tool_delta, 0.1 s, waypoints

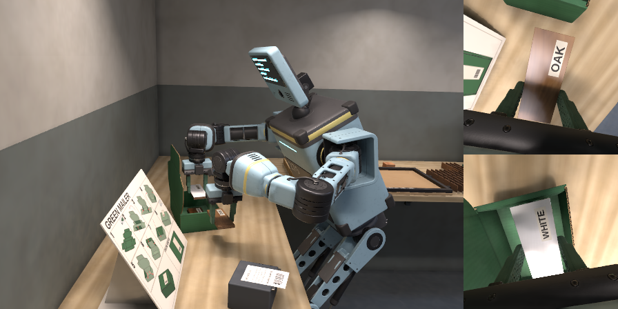R -126 522 1435, 0 100 5, 95 -1 30, 55. L -18 518 1146, -5 99 13, 95 1 31, 55. Base. Camera 631, 1 25 97, 100 -3 0

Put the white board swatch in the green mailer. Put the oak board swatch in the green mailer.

R471496507501499500490 L500500500500500501491 B500500501
